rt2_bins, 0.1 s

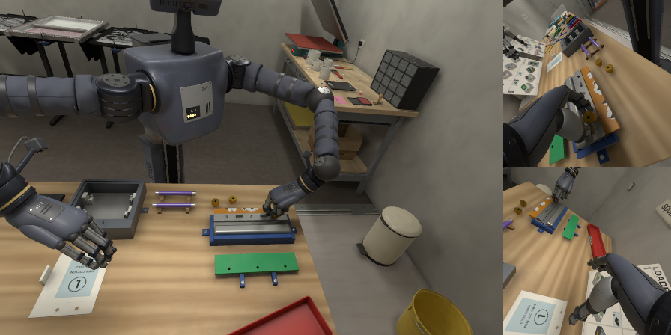R 329 -461 196, 0 0 -100, 80 60 0, 96, tips 15 -12 123, 21 106 124, 4 106 125, -13 107 122, -28 104 102. L 486 26 66, 0 1 -100, 64 77 1, 20, tips 15 -29 124, 24 -64 125, 7 -65 124, -10 -41 58, -22 -41 52. Base. Camera 733 -496 670, -46 64 -61, 74 66 13

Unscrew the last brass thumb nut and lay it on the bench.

0 128 128 128 128 128 128 0 128 128 128 128 128 128 128 128 128 128 128 128 128 128 128 128 128 128 128 129 167 241 128 128 128 128 128 128 128 128 128 128 128 128 128 128 128 128 128 128
